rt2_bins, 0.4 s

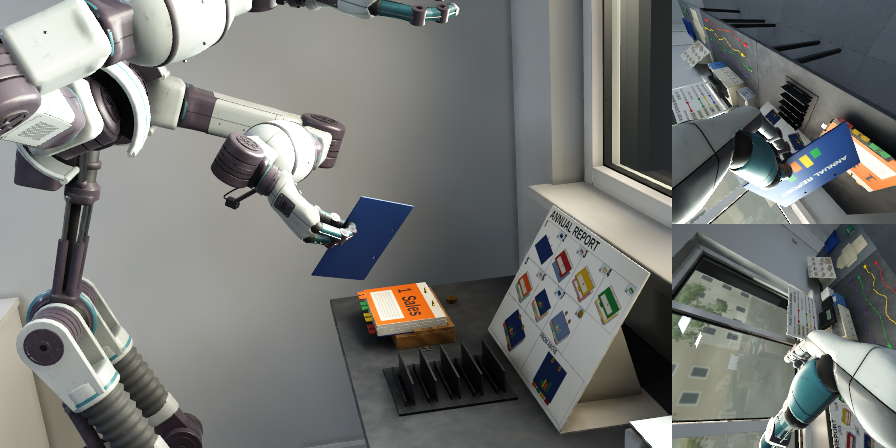R 626 -440 738, 95 30 -1, 27 -87 -41, 119, tips 21 -14 152, 30 130 154, 6 130 155. L 496 -108 277, 79 44 -42, -24 86 46, 0, tips 22 -49 152, 33 -67 153, 9 -67 153. Base. Camera 396 -1630 740, 5 96 -28, 99 -9 -10

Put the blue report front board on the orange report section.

0 128 128 128 128 128 128 0 128 128 128 128 128 128 128 128 128 124 153 96 202 139 78 255 128 127 128 128 128 128 128 127 129 128 128 128
